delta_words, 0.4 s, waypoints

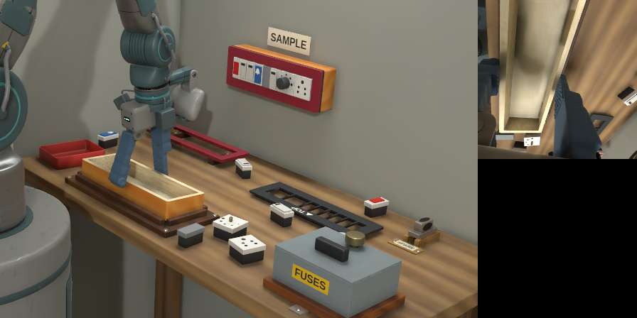R -117 529 1419, 10 99 10, 72 -14 68, 85. Camera 581, 2 33 94, 100 -7 0

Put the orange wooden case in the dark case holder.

R left 2 down 1 tipaway 0 close 10
